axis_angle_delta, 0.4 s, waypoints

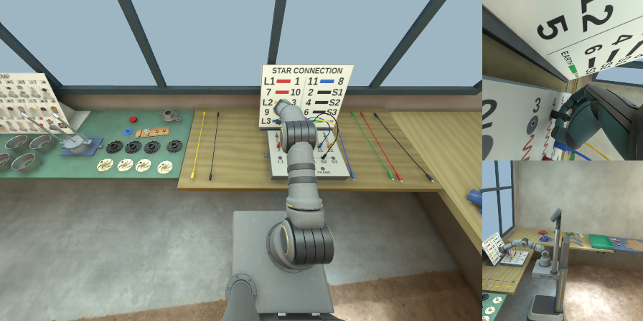R 554 -183 51, -55 -42 -72, 60 -80 1, 2, tips 13 27 90, 16 44 93, 6 38 53. Base. Head 0 57. Camera 9 158 664, 54 0 -84, 0 -100 0

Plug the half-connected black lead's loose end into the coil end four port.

position: 0.1 0.3 0.1; rotation: 0.30 0.88 0.37 0.3; gripper: 0.0; thumb: 0.3 1.3 -0.7; index: 0.4 -1.3 -1.2; middle: 0.0 -0.1 0.2
base: 0.0 0.0 0.0
head: -0.1 0.0
